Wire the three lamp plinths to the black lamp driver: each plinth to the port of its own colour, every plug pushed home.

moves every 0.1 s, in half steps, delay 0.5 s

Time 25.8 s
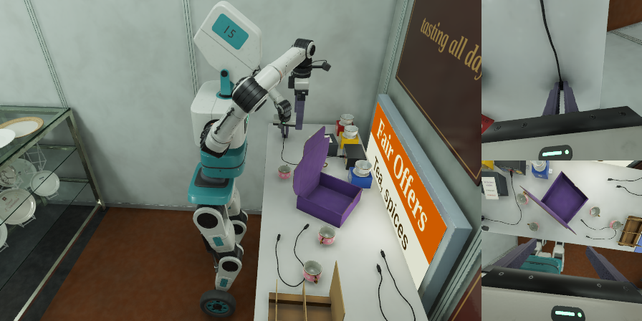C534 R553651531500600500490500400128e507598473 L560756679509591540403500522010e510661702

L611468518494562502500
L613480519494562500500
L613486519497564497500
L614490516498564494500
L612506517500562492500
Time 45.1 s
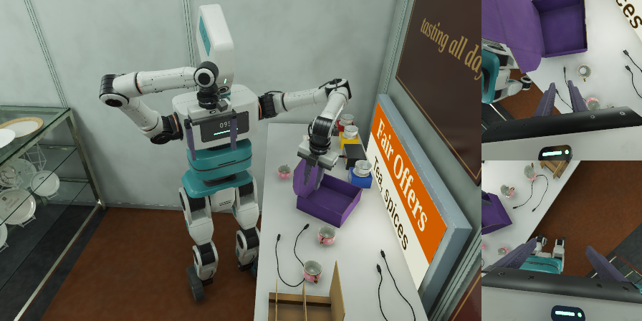C534 R476651476500600500408500460128e403598488 L563700489498599513579510440032e593632550

L502598508496504501500e506538498
L502586508e500528492
L504564505498502501500e501524496
L501542504498502501500
L501520502
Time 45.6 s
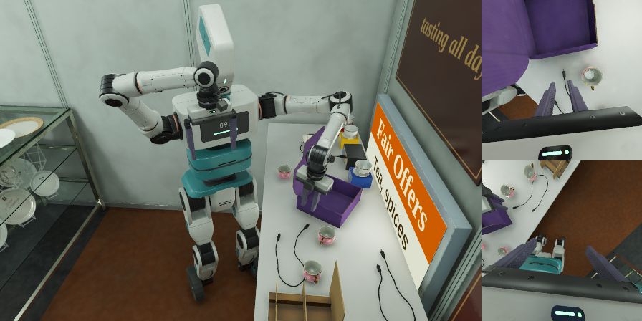C534 R476651476500600500408500460128e403598488 L563729492497599512576510436032e597645550

hold
hold
hold
hold
L501512498500502500490
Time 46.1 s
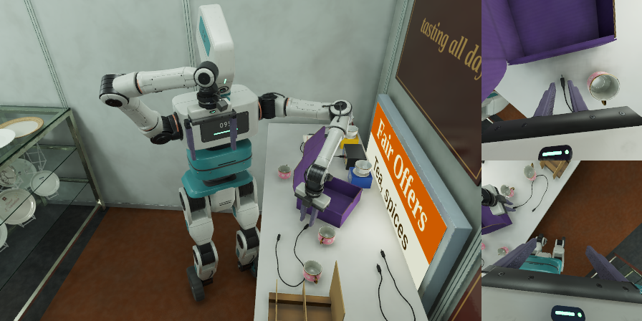C534 R476650476500600500408500460128e403598488 L564750494496599510575509434032e598653549

L501522498
L500526500
L500522500
L500516500
hold
L499502498
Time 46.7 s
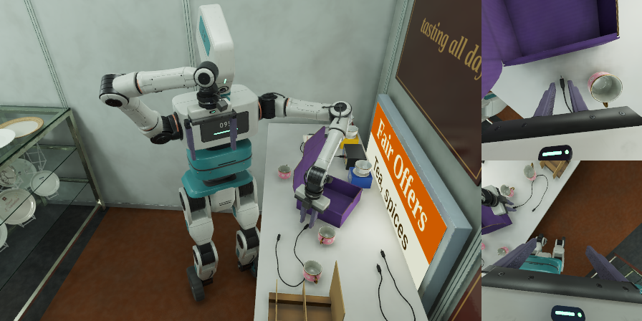C534 R476651476500600500408500460128e403598488 L564753494496599510574509433032e598654548

L500502500498500501478
hold
hold
hold
hold
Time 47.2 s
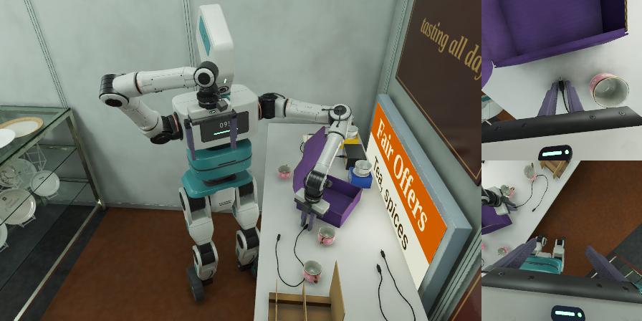C534 R476651476500600500408500460128e403598488 L564757494496599510574509433022e597657547

hold
L506482500
L513460501502502499500
L524432504503510497500
L536414511505518496500
L547412520507522496500
L554420531510524497500e508462535
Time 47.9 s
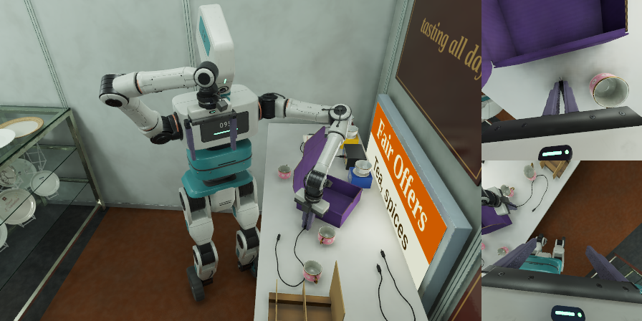C534 R476651476500600500408500460128e403598488 L564756494496600509574509433010e598657548

L562434543510524497500
L569450556512524497500
L574470567512524499500
L575486571512524499500
L571496578513524501500
